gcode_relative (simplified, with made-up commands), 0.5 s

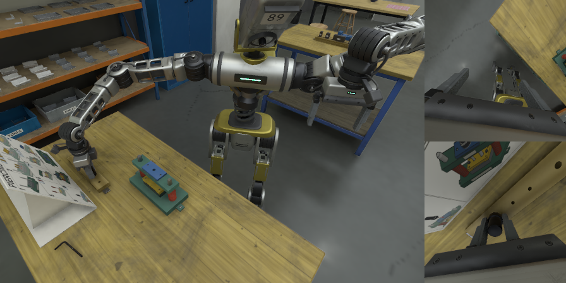R 392 -578 41, 0 0 -100, -87 -49 -1, 31. L 354 237 389, 0 0 -100, 0 -100 0, 110. Base. Camera 916 4 776, -73 -13 -67, -19 98 1

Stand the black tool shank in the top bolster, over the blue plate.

T1 G91 G1 X0.1 Y0.0 Z1.1 A0.0 B0.0 C0.0 S20.7
